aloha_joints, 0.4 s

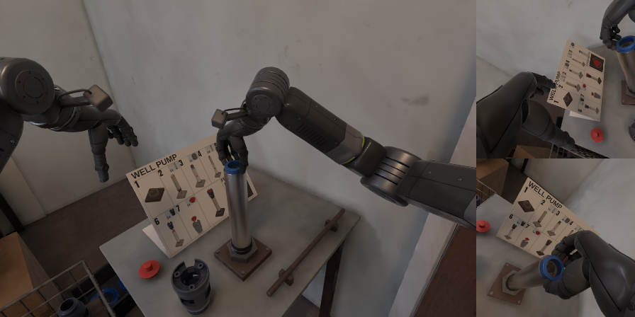R joints 64 24 -41 98 39 -97 34, 558 -119 339, 1 0 -100, 98 17 1, 44, tips 14 18 124, 21 78 126, 3 77 125, -13 68 122, -28 70 109. L joints 80 30 -47 84 68 -80 4, 594 122 428, 13 -7 -99, -77 62 -14, 96, tips 15 10 124, 21 -103 125, 4 -103 125, -12 -104 122, -27 -100 104. Torso joints 324. Base. Camera 76 119 665, 77 -40 -50, -50 -86 -7
[1.393, 0.525, -0.825, 1.463, 1.186, -1.393, 0.074, 1.00, 0.015, 0.010, 0.124, 0.021, -0.103, 0.125, 0.004, -0.103, 0.125, -0.012, -0.104, 0.122, -0.027, -0.100, 0.104, 1.121, 0.412, -0.718, 1.703, 0.684, -1.699, 0.598, 0.46, 0.014, 0.018, 0.124, 0.021, 0.078, 0.126, 0.003, 0.077, 0.125, -0.013, 0.068, 0.122, -0.028, 0.070, 0.109, 0.324, 0.000, 0.000, 0.000]

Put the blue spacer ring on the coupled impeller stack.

[1.269, 0.537, -0.819, 1.493, 1.339, -1.366, -0.229, 1.00, 0.015, 0.011, 0.123, 0.021, -0.104, 0.124, 0.004, -0.105, 0.125, -0.012, -0.106, 0.122, -0.028, -0.103, 0.103, 1.137, 0.409, -0.712, 1.697, 0.694, -1.712, 0.595, 0.64, 0.015, 0.011, 0.124, 0.021, 0.084, 0.126, 0.004, 0.088, 0.125, -0.013, 0.082, 0.122, -0.027, 0.083, 0.109, 0.324, 0.000, 0.000, 0.000]
